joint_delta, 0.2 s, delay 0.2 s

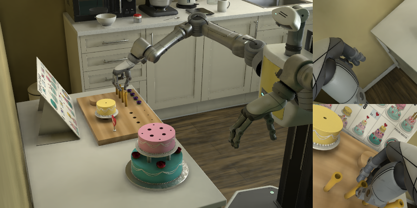R joints 77 84 -87 102 69 -44 49, 704 -452 110, 0 0 -100, 100 -2 0, 7, tips 17 39 134, 26 63 135, 6 61 135, -11 44 66. L joints 83 119 -64 103 -71 69 -172, 463 499 344, 0 0 -100, -100 0 0, 104, tips 9 10 133, 25 -112 135, 6 -113 135, -11 -113 131. Torso joints 582. Base. Camera 956 1390 947, -20 -87 -45, -97 23 -1

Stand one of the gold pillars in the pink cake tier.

R539514523503556453458493t500513496i499492497m500495498r500501495 B500500500
